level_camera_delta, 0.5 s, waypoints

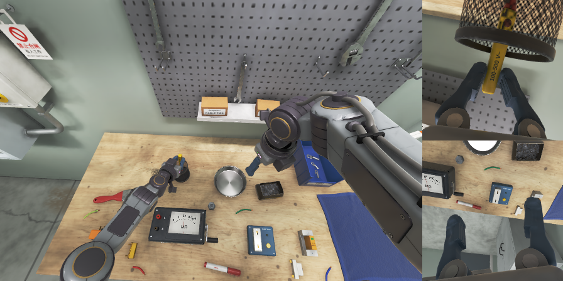R 138 398 187, 0 100 0, 92 0 39, 72. L -139 670 337, 27 50 82, -95 -1 31, 14. Base. Camera 797, 0 84 55, 100 0 0

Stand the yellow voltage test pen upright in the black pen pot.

R500500500 L500504501499500500526 B500500500
